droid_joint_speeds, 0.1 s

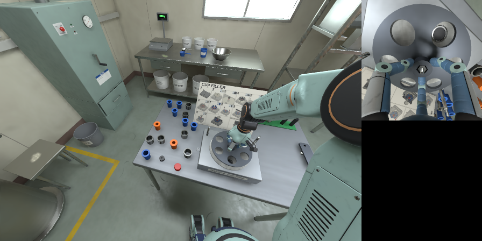R joints 6 16 118 2 38 -90, 401 -39 128, 0 1 -100, 13 99 1, 38, tips 0 -26 145, 24 14 146, -23 13 145. Torso joints 260. Base. Camera 52 216 706, 66 5 -75, 7 -100 0

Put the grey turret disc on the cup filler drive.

[0.00, 0.00, 0.00, 0.00, 0.00, 0.00, 0.72, 0.000, -0.012, 0.001, 0.032, 0.011, 0.001, -0.031, 0.011, 0.001, 0.000, 0.000, 0.000, 0.00]
